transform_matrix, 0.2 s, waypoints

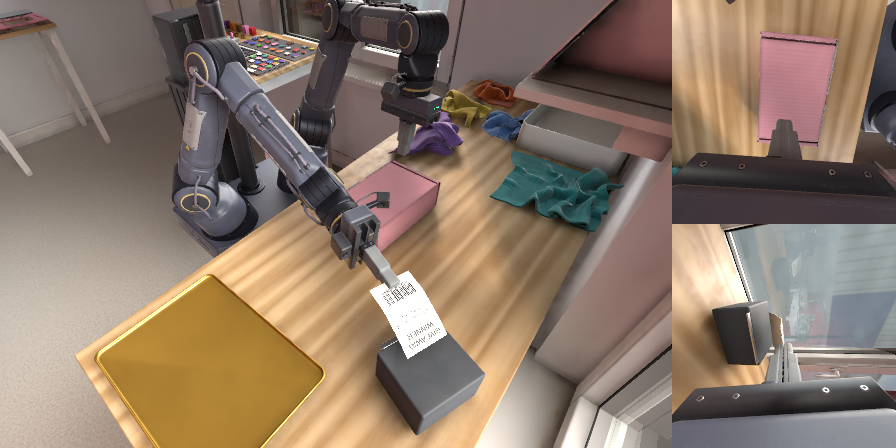R 654 -168 142, 95 -26 -18, 17 -4 98, 0. L 474 104 186, 0 -9 -100, -100 1 0, 0. Base. Camera 854 -476 606, -52 51 -68, 72 70 -3
right matrix: 0.266 0.170 0.949 0.654 0.964 -0.045 -0.262 -0.168 -0.002 0.984 -0.176 0.142; gripper: 0.000
left matrix: -0.013 -1.000 -0.001 0.474 -0.996 0.014 -0.088 0.104 0.088 0.000 -0.996 0.186; gripper: 0.000
base: 0.000 0.000 0.000

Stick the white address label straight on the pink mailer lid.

right matrix: 0.232 0.172 0.957 0.617 0.973 -0.038 -0.229 -0.138 -0.003 0.984 -0.177 0.158
left matrix: -0.013 -1.000 -0.001 0.474 -0.996 0.013 -0.088 0.104 0.088 0.000 -0.996 0.186
